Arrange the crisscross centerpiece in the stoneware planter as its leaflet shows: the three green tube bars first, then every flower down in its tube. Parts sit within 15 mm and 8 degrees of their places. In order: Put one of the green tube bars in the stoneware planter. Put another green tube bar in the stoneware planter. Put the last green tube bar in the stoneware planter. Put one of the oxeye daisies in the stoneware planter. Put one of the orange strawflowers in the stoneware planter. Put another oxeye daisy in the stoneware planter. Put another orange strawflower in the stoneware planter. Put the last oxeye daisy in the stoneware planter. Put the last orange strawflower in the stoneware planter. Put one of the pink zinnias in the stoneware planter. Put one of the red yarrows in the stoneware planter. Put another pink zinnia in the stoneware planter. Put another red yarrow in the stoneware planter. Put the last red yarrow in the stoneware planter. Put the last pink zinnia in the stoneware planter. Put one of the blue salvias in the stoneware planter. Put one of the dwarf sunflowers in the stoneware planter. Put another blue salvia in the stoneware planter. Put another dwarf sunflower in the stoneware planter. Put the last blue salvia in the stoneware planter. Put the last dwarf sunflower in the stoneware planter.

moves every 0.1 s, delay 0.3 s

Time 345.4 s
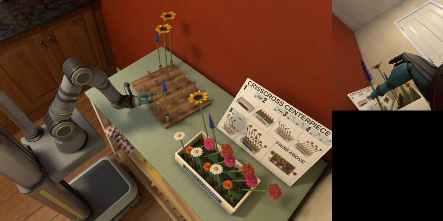C555 R482699412597483516503443418061t513489603i513589604m505536563e413652404

R493508510521503508500t500512500i500487500
R492508510523503508500t500513500i500488500
R494507509523503508500t500513500i500488500
R497505508522503508500t500511500i500489500
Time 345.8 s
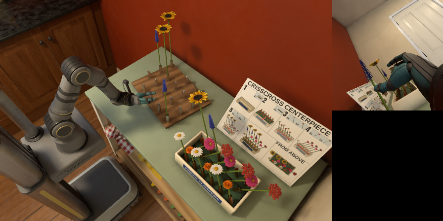C555 R481700413598486513505452412041t513502605i513576605m506536563e412651404

R502503506519503508500t500508500i500495500
R506501504515502506500t500502500i500496500
R507500502509501504500t500503500
Rt500502499i500496499m500500499
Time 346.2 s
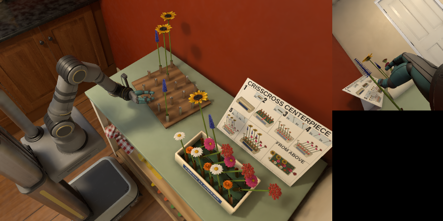C555 R479703416600493506505478403016t513518605i513559605m506536563e409649404

Rt500502500i500499500m499500500
Rt500502500i500497500
Rt500503500i500497500m500500498
Rt499500500i500501500m500501500
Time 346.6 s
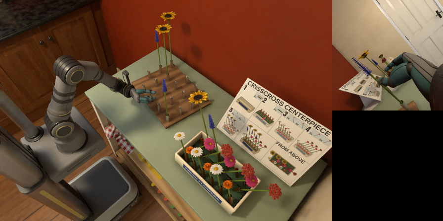C555 R481703417600497505504489401012t513521604i513556605m506536562e407648402

R505499500
R513499501500500501500m500500501
R520498502
R525498503
R525498502
R525499502
